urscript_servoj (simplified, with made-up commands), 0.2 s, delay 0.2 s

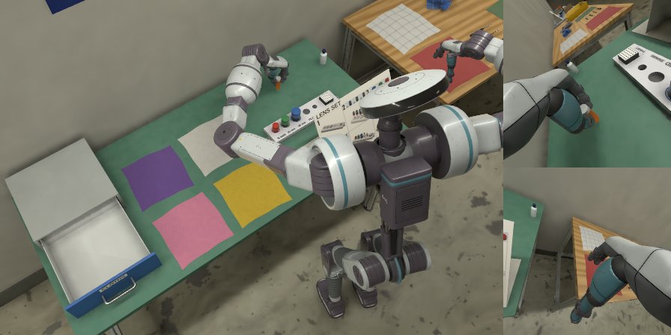R joints 70 107 -50 131 70 -52 47, 517 -502 281, 0 0 -100, 99 -15 0, 119, tips 21 -14 152, 30 130 154, 6 130 155. L joints 83 33 -57 74 85 -68 -44, 839 126 88, 0 0 -100, -31 95 0, 13, tips 21 -39 153, 30 -75 155, 6 -70 154. Torso joints 475. Base. Camera -620 606 1742, 52 -11 -85, -28 -96 -5
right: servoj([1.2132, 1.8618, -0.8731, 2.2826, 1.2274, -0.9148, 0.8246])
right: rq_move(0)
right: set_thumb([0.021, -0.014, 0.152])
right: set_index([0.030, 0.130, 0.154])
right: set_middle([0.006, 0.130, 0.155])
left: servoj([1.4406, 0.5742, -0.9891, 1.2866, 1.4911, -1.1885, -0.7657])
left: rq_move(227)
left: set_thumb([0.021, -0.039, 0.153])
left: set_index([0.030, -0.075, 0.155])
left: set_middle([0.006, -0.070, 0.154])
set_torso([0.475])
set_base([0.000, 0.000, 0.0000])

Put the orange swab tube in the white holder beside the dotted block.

left: servoj([1.4325, 0.5957, -0.9925, 1.4142, 1.4579, -1.1938, -0.6511])
left: rq_move(255)
left: set_thumb([0.022, -0.044, 0.152])
left: set_index([0.030, -0.071, 0.154])
left: set_middle([0.006, -0.068, 0.154])
set_base([0.000, 0.000, 0.0001])
